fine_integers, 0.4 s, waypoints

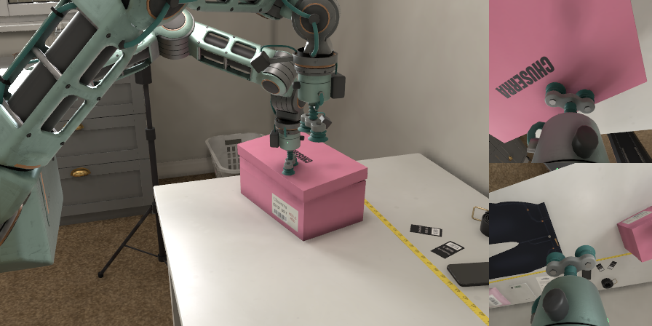R 570 -131 378, 0 0 -100, 0 100 0, 40. L 663 242 147, 5 6 -100, -49 -87 -8, 0. Camera 269 -880 672, 22 89 -39, 97 -25 -2
56993,-13076,37771,8,-31414,-16,4000,66263,24151,14709,-29638,7868,-565,0

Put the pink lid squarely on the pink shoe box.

57003,-13030,37770,-2,-31413,-14,4000,66505,24599,13801,-30069,7991,-174,0
